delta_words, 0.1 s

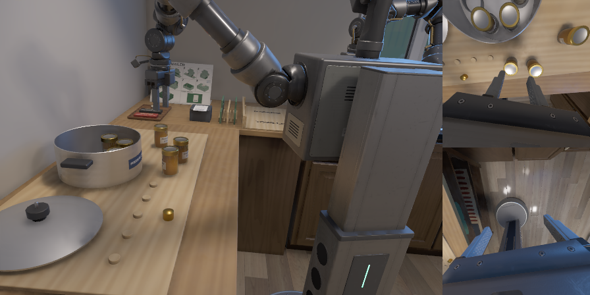R 517 174 1163, 0 100 0, 99 0 14, 110. L -189 256 983, 0 100 0, 38 0 93, 46. Base. Camera 508, 2 37 93, 100 -7 0

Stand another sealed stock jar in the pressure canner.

R right 0 L right 2 down 5 near 1
